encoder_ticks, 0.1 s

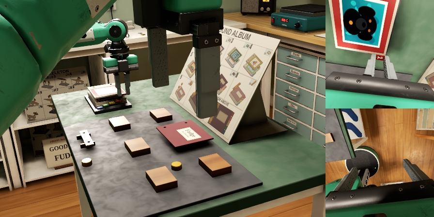R joints 170 50 -131 93 -44 115 -145, 411 -373 334, 0 0 -100, 0 -100 0, 110. L joints 130 62 -122 89 112 -93 -70, 582 456 58, -1 -8 -100, 100 -4 -1, 19. Torso joints 372. Camera 233 -752 474, 35 86 -36, 92 -40 -6
3979,2622,559,3102,1543,3361,396,110,3526,2751,657,3057,3321,989,1255,19,372

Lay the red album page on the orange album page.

3979,2621,559,3102,1543,3360,396,110,3516,2756,656,3061,3317,998,1255,0,372
